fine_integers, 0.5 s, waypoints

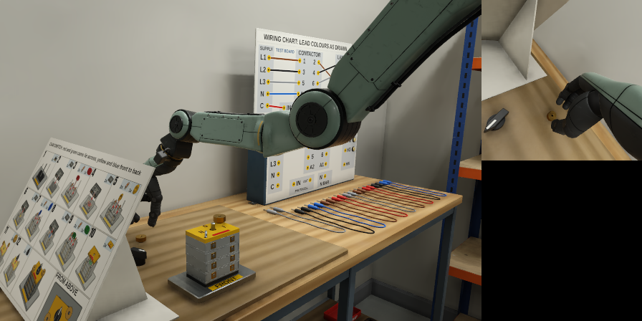R 679 388 75, -1 -1 -100, 71 70 -1, 35, tips 19 29 149, 31 83 150, 8 83 150, -13 49 80. Base. Camera -262 517 399, 91 -37 -19, -38 -93 2
67875,38830,7462,-12110,-28952,138,3548,1948,2869,14894,3106,8309,14967,848,8345,14989,-1326,4863,7968,0,0,0

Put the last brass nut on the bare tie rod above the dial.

68218,39086,7171,-11629,-29183,15,3519,1966,2875,14896,3104,8313,14964,851,8354,14994,-1328,4862,7978,-22,-1,-3
